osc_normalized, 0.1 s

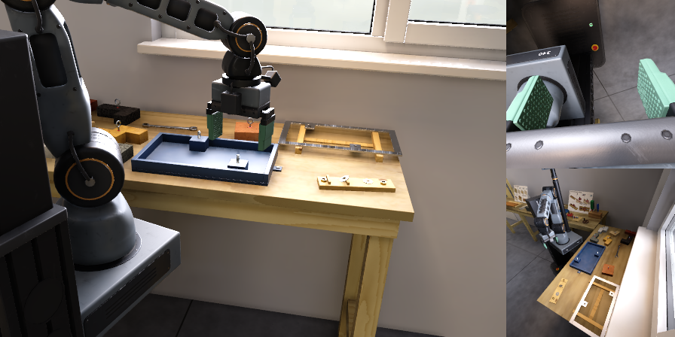R 250 -196 185, 0 0 -100, 0 -100 0, 94. Base. Camera -496 -576 497, 83 39 -41, 44 -90 4

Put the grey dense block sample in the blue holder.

[0.001, 0.000, 0.000, 0.000, -0.001, -0.001, -0.15, 0.000, 0.000, 0.000]
